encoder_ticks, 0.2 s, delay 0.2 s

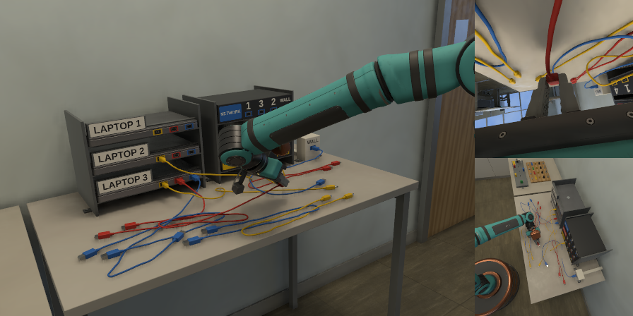R joints -41 8 107 -47 87 121, 615 269 64, 29 -71 -64, 93 38 0, 16. Camera -329 789 471, 88 -37 -30, -40 -92 -5
1580,2143,3262,1518,3042,3426,16

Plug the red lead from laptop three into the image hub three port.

1622,2069,3271,1429,2817,3159,0
